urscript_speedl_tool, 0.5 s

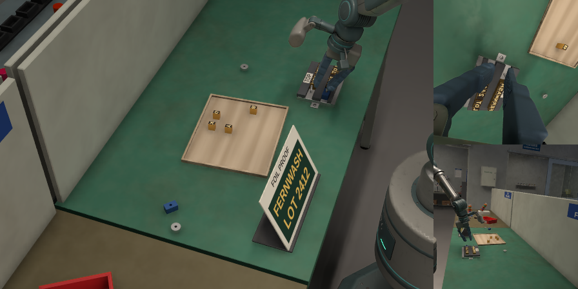R 257 1148 1402, -29 95 7, -92 -30 24, 22. Base. Camera 1225, -2 70 71, 100 3 0

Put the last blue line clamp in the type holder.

speedl(in_tool([0.228, 0.145, 0.036, 0.01, 0.31, -0.98]), a=5)
rq_move(185)
set_base([0.000, 0.000, 0.000])
